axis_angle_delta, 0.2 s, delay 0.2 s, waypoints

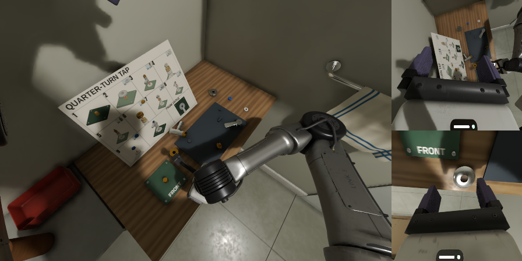R 293 -20 77, 10 18 -98, 86 -51 0, 76. L 530 104 518, 48 -54 -70, -87 -42 -27, 94. Base. Head -4 62. Camera 225 -5 576, 47 -4 -88, -8 -100 0

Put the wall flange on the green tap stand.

right position: 1.1 0.0 -1.9; rotation: 0.05 0.00 1.00 9.0
left position: 0.0 0.0 0.0
base: 0.0 0.0 0.0
head: 0.2 -0.1
